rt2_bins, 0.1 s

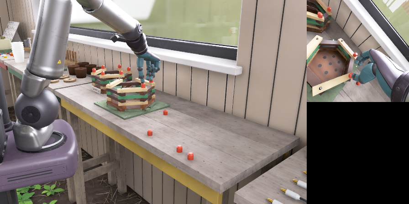R 479 264 136, 0 0 -100, 81 58 0, 33, tips 15 22 124, 24 70 126, 6 70 126, -10 40 66, -22 39 60. Base. Camera 91 -819 422, 34 88 -32, 93 -36 -1

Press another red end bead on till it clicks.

0 128 128 128 128 128 128 173 128 128 128 128 128 128 128 128 128 128 128 128 128 128 128 128 128 128
